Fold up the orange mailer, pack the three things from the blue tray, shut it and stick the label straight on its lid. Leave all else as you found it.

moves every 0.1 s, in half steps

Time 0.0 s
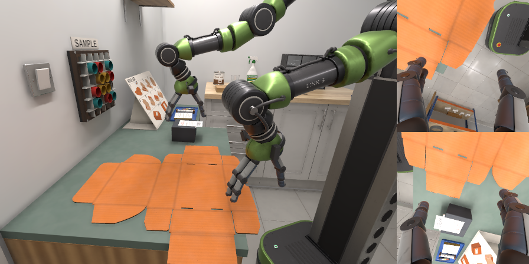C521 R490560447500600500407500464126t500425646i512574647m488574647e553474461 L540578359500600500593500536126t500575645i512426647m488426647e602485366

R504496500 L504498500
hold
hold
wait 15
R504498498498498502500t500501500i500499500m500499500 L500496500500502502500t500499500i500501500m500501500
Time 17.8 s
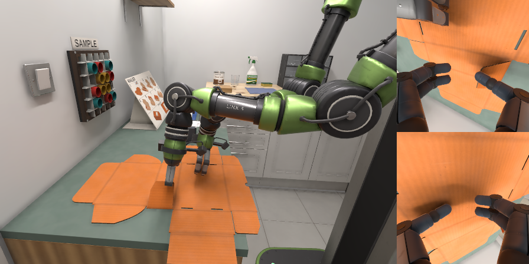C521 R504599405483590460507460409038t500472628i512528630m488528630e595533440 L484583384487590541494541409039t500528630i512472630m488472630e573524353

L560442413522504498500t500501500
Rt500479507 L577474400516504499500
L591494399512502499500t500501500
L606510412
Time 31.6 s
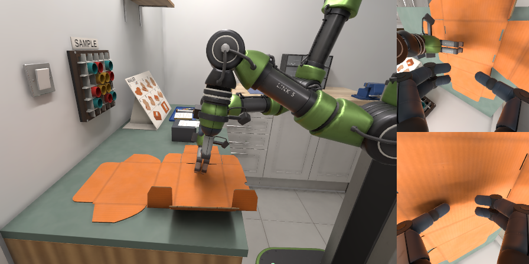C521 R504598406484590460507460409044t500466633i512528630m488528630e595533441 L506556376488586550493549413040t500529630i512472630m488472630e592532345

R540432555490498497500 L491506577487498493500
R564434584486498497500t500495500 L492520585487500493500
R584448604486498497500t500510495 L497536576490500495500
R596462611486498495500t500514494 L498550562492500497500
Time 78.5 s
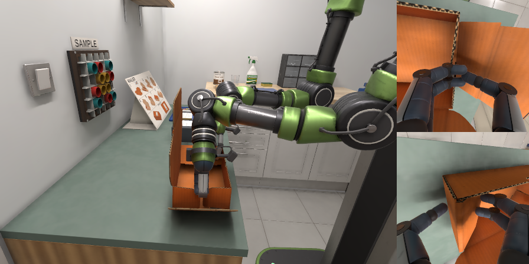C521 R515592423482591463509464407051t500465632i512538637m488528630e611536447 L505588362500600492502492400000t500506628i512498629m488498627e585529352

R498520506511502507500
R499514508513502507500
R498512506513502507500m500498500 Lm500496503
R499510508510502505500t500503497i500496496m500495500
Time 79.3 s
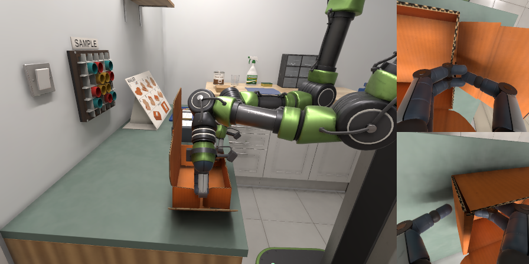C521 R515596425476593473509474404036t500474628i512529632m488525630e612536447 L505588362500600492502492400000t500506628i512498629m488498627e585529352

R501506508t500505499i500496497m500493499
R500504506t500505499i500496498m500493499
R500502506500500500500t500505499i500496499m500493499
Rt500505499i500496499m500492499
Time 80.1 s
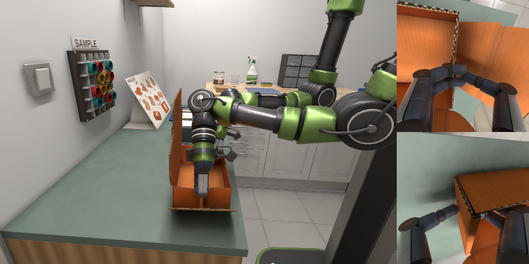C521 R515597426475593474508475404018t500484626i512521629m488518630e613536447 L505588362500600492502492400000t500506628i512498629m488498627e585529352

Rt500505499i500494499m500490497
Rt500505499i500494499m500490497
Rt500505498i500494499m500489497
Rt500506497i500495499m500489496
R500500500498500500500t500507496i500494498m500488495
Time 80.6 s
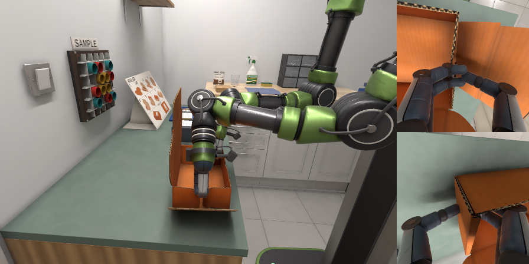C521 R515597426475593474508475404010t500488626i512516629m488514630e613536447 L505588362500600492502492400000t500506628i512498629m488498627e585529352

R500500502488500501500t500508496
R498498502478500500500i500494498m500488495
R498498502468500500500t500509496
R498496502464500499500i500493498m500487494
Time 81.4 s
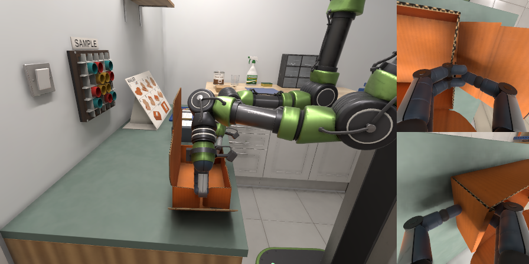C521 R515596426476583450508451414006t500490625i512513629m488512632e615536449 L505588363500600492502492400000t500506628i512498629m488498627e585529352

R500498496494500500500i500493495m500484490 Lm500497503
R500500496518500501500
R500502496536500499500
R500500496544502499500
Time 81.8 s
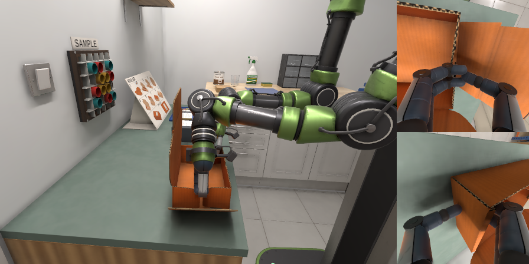C521 R515596426476584451509452413006t500490625i512513629m488512632e615536449 L505588363500600492502492400000t500506628i512498629m488498627e585529352

R500500496544502501500
R500500496540502501500
R498500498528500500500
Ri500495498m500487492
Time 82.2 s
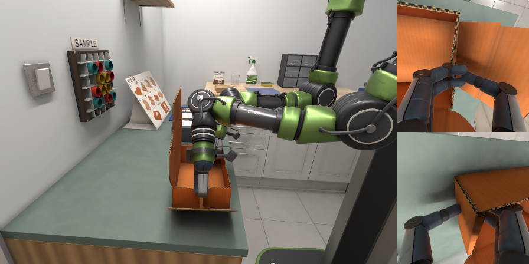C521 R515597427475592471509472404004t500490626i512512628m488510630e613536448 L505588362500600492502492400000t500506628i512498629m488498627e585529352

hold
hold
hold
hold
L504490498t500502501i500497502m500495504
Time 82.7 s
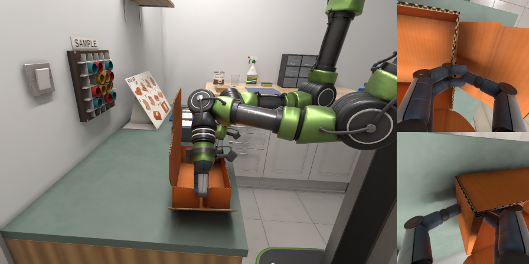C521 R515597427476593473509475404004t500490626i512512628m488510630e613536447 L505588362500600492502492400000t500506628i512498629m488498627e585529352

L504466498t500511502i500488503m500486505
L504438498t500517502i500480502m500481504
L502416506502500502500t500521501i500478501m500481501
R504500500 L498414532513504507500m500484500
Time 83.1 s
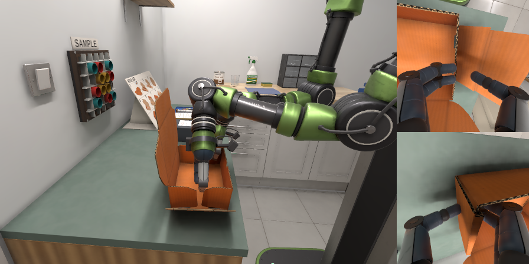C521 R514597426476593473509475404004t500490626i512512628m488510630e613536447 L505581362500600491502491400023t500522630i512481631m488481631e585530352

L493424567525506510500i500491499
L487446601535506510500
L481464624543504507500
L478478636547502507500i500499500
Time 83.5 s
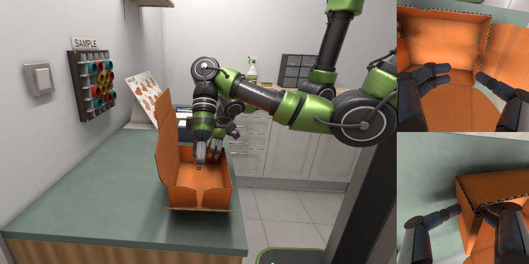C521 R514597426476593473509475404004t500490626i512512628m488510630e613536447 L503571378494599510499510401041t500530630i512473630m488471631e584529354

L476484642551502506500t500499500m500501499
L478486644551504508500
L478486644553504510500
L482492642553504510500
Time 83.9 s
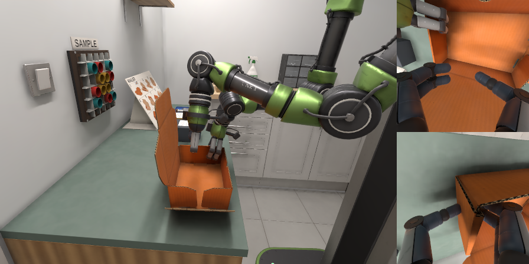C521 R514597427476593473509475404004t500490626i512512628m488510630e613536447 L498569402490593536496536407040t500529630i512472630m488472630e580526358

L486498639555504508500
L492508635555506506500
L499516630554506502500
L503520626554506502500
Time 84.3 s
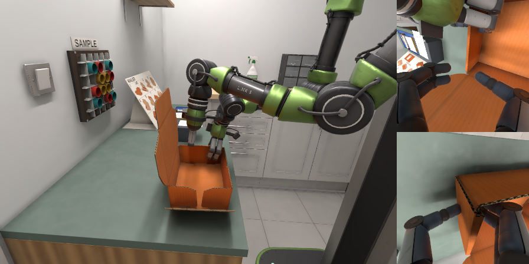C521 R514597427476593473509475404004t500490626i512512628m488510630e613536447 L497570424489578561492561421040t500529630i512472630m488472630e579525361

L504522618552506500500
Rt500509494i500496498 L504516586540504501500
hold
L501504518
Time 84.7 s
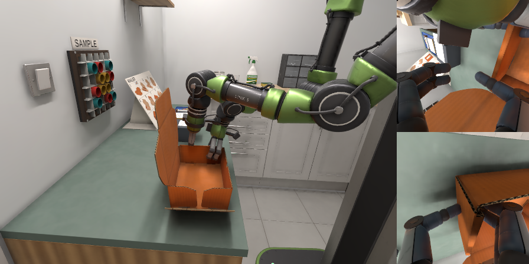C521 R514597427476593473509475404004t500490626i512512628m488510630e613536447 L497572437491565576490575435040t500529630i512472630m488472630e578524362

hold
hold
L502500500
L504502500
L506512502500504500500
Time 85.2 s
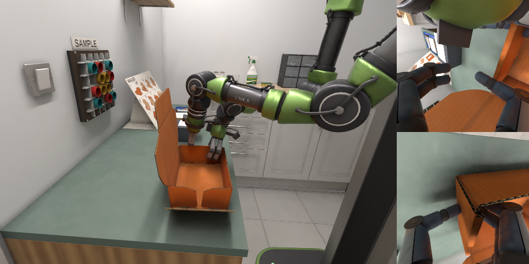C521 R514597427476593473509475404004t500490626i512512628m488510630e613536447 L497572438490564576490576435040t500529630i512472630m488472630e578524362

L508524501
L506528502502504500500
R502500500502500502500 L504528500
R502500500506500502500 L502524500500502500500
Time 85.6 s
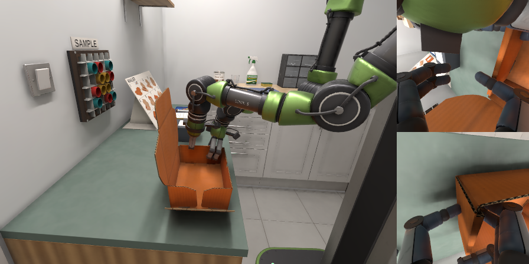C521 R514597427476593473509475404004t500490626i512512628m488510630e613536447 L497576438492564577489576436040t500529630i512472630m488472630e578524362

R502500498512500501500 L502520498
R502502498518502499500 L502522500t500503501
R502502498522500498500 L502524500
R502502500522500498500 L502522502t500507503
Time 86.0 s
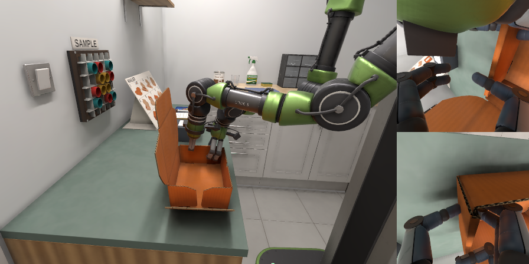C521 R514597427475595481508483402004t500490626i512512628m488510630e611536447 L497578438492565576488575435034t500523626i512472630m488472630e578524363

R502500498520500499500t500510494i500496500 Lt500509504
R502500498514500499500 Lt500512505
Lt500513506
Lt500515506
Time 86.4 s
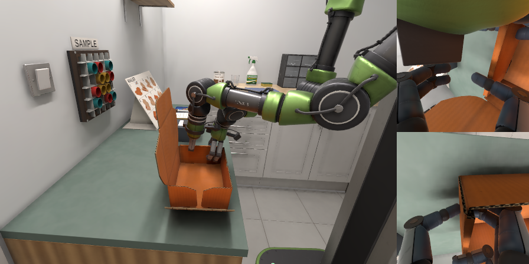C521 R514597427476596489509491401004t500490626i512512629m488509630e610536446 L497578438492565575488574434033t500522626i512472630m488472630e578524363

Lt500516507
Lt500517507
Lt500517507
Lt500518506
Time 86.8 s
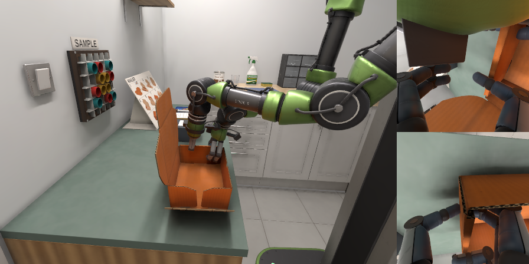C521 R514597427476596490509492401004t500490626i512512629m488509630e610536446 L497578438492566575488574434036t500525628i512472630m488472630e578524363

Rt500509494i500497498m500489494 Lt500518506
Rt500507496i500499499m500491495 Lt500518505
Rt500505497i500500499m500492496 Lt500519505
Ri500501500m500493496 Lt500519505
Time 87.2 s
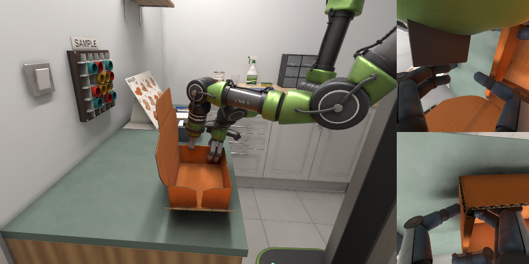C521 R514597427476596490509492401005t500489626i512513629m488510630e610536446 L497577438491566575488574433038t500527629i512472630m488472630e578523363

Rt500504498
Rt500503498m500494496 Lt500518505
hold
Ri500501501
Rt500503499m500494497
Ri500499499
hold
Rt500503499m500495497 Lt500516504
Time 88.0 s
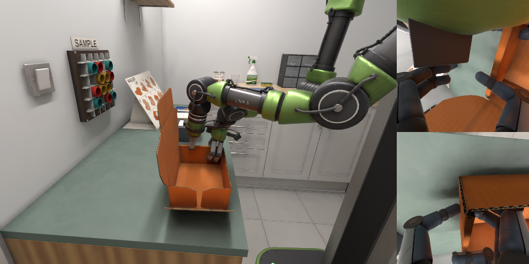C521 R514597427476596490509492401006t500489627i512514629m488510631e610536446 L497577438491566575488574433040t500530630i512472630m488472630e577523363

Rt500501499i500500501m500498499 L502524500
Rt500499500i500502501m500501500 L502526500
R500502500492502501500t500498500i500503501m500502500
R500502500482502501500t500497500i500504501m500504500
R498500502474500502500t500496500i500505500m500505500
R498500500470500500500t500492501i500505500m500509499
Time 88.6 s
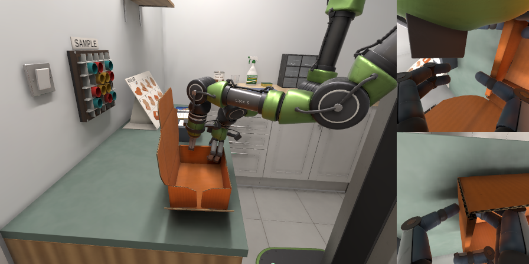C521 R515597427475595483508485401013t500485627i512517631m488514631e611536447 L497577438491566574488574433040t500530630i512472630m488472630e577523363

Rt500493502 Lt500516503
R498500500486500501500
Lt500515503
hold
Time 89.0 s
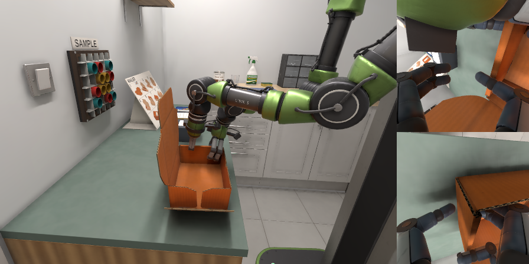C521 R515597426475593474508476403025t500479629i512521630m488520630e613536447 L497577438491566574488573433040t500529629i512472630m488472630e577523363

R498500500500500500500
hold
R498502500 L502520498t500520504i500495501m500496501
L502502498t500526507i500491506m500491506
L502478498t500527508m500492506
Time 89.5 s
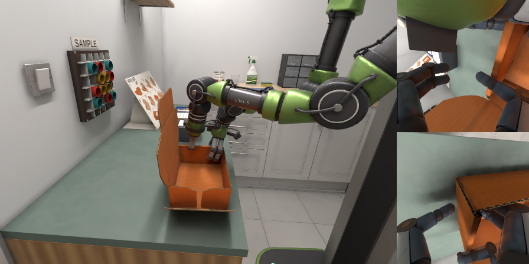C521 R515597426475593474508475404025t500479629i512521630m488521630e613536447 L497577438491566575488574433043t500530630i512470631m488471631e577523363

L502452496t500527507
L502436494
L502442496t500511501
L504458498t500494499
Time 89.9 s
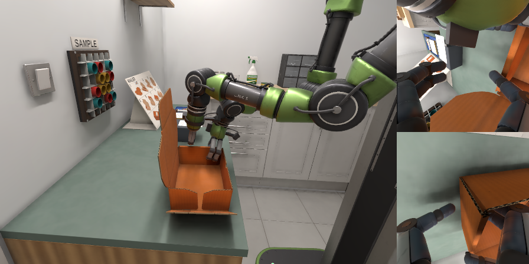C521 R514597427475593474508475404025t500479629i512521630m488521630e613536447 L497569438492565576488575435077t500557638i512463636m488464636e578524363

Lt500483498
Lt500483498
Lt500488498
hold
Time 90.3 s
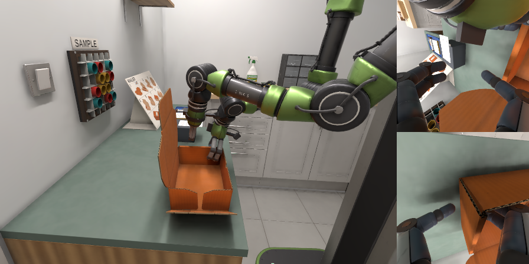C521 R515597427475593474508475404025t500479629i512521630m488521630e613536447 L498567438493564577488576436060t500540636i512463636m488464636e578524362

hold
hold
L504498498
L506498498
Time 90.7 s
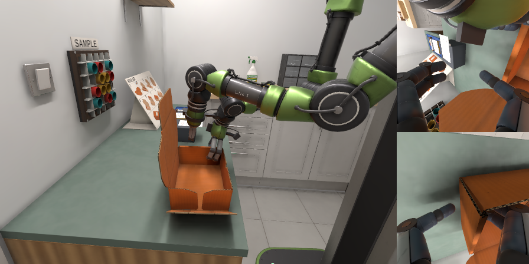C521 R514597427475593474508475404025t500479629i512521630m488521630e613536447 L497567438493564577488576436058t500538635i512463636m488464636e578524362

L506498498
hold
hold
hold
L508474473498500500500
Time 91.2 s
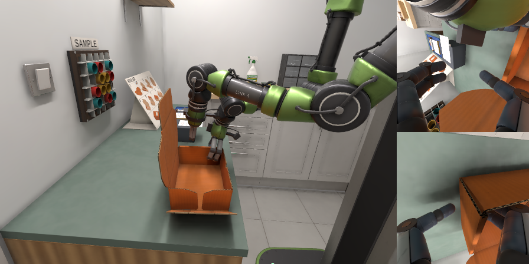C521 R514597427475593474508475404025t500479629i512521630m488521630e613536447 L498567438493564577488576436058t500538635i512463636m488464636e578524362

L512452447496498500500
L520458412494498500500
R502498498 L524480390492496501500
R502496494 L527502374490496499500
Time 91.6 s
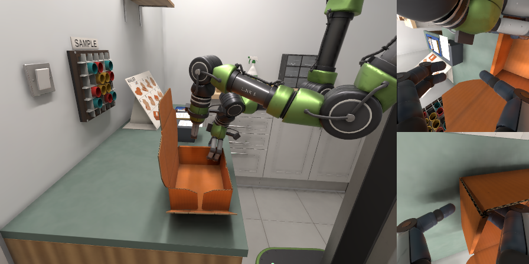C521 R514597427475593474508475404025t500479629i512521630m488521630e613536447 L500561427491566575489574433058t500538635i512463636m488464636e582527357

R501490490 L529512368488496499500
R501472490 L528512366
R502452494 L528508366492498501500
R502436496 L528500366494498500500
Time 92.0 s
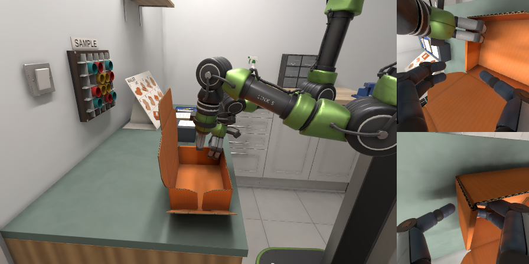C521 R514594425475593474508475403025t500479629i512521630m488521630e613536447 L504563406490570571490570430058t500538635i512463636m488464636e590532349

R502430498 L526494364
R502428498 L526490364
R502430498 L524490364
R502448498 L526490364
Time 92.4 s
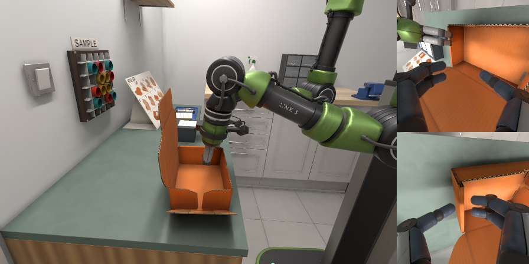C521 R514584425475593474508475403025t500479629i512521630m488521630e612536447 L508562387490571570491569428058t500538635i512463636m488464636e598534342

L526488364
R502488500 L524488364
L524488364
L522492364
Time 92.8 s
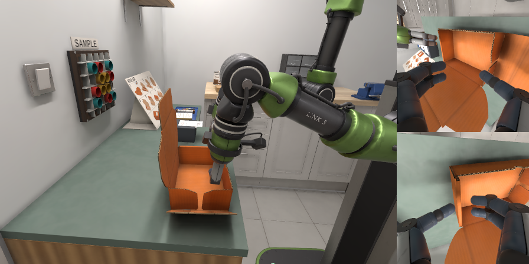C521 R514579425475593474508475403025t500479629i512521630m488521630e612536447 L512560363490571570491569428058t500538635i512463636m488464636e602535338

L518498364
L512506365
L508514365
L505526367
